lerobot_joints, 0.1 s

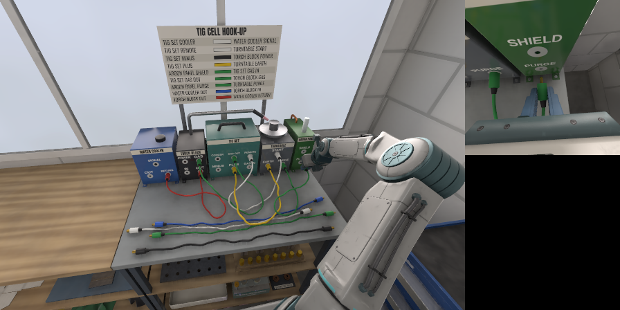R joints 64 47 42 90 -27 26 -15, 632 -336 59, 52 -2 -85, -5 -100 -1, 17. Torso joints 477. Base. Head -11 37. Camera 9 134 654, 79 -15 -60, -18 -98 0
{"j1.pos": 63.7, "j2.pos": 47.2, "j3.pos": 42.5, "j4.pos": 90.4, "j5.pos": -26.8, "j6.pos": 26.1, "j7.pos": -14.6, "grip.pos": 16, "t1.pos": 477.3, "forward.pos": 0.0, "left.pos": 0.0, "turn_left.pos": 0.0, "pan.pos": -10.6, "tilt.pos": 36.7}

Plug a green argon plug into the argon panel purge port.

{"j1.pos": 62.9, "j2.pos": 47.7, "j3.pos": 42.2, "j4.pos": 89.2, "j5.pos": -26.8, "j6.pos": 26.6, "j7.pos": -14.4, "grip.pos": 0, "t1.pos": 477.3, "forward.pos": 0.2, "left.pos": 0.0, "turn_left.pos": 0.0, "pan.pos": -10.6, "tilt.pos": 36.7}
